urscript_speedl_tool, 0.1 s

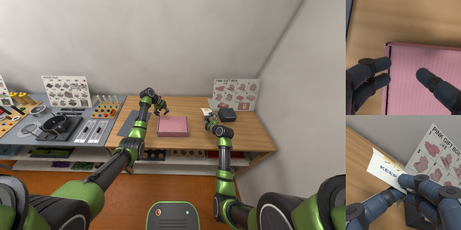R 278 640 572, 19 20 96, 72 -70 0, 0, tips 0 -5 143, 12 2 144, -12 2 145. L -90 678 622, 0 98 17, 100 0 -1, 30, tips 0 24 145, 12 -23 146, -12 -23 147. Base. Head 0 48. Camera 822, 0 74 67, 100 0 0

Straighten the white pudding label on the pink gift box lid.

speedl(in_tool([0.139, -0.163, -0.083, -0.02, -0.04, 0.02]), a=5) # right
rq_move(255) # right
set_thumb([0.000, 0.000, 0.000]) # right
set_index([0.000, 0.000, 0.000]) # right
set_middle([0.000, 0.000, 0.000]) # right
speedl(in_tool([0.000, 0.000, 0.000, 0.00, 0.00, 0.00]), a=5) # left
rq_move(193) # left
set_thumb([0.000, 0.000, 0.000]) # left
set_index([0.000, 0.000, 0.000]) # left
set_middle([0.000, 0.000, 0.000]) # left
set_base([0.000, 0.000, 0.00])
set_head([0.00, 0.00])
